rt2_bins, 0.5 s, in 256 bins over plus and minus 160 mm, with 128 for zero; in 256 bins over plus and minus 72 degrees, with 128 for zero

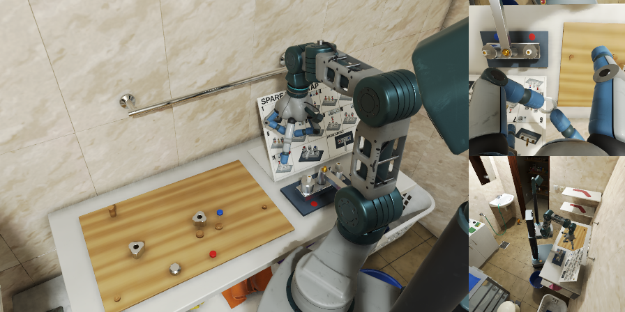R 294 -366 235, 0 0 -100, 98 22 0, 19, tips 0 -18 127, 102 0 154, 0 20 128, -102 0 154. Base. Camera 55 463 916, 34 -66 -67, -88 -47 2

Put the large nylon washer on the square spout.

0 59 90 94 128 128 128 248 128 128 128 128 128 128 128 128 128 128 128 128 128 128 128
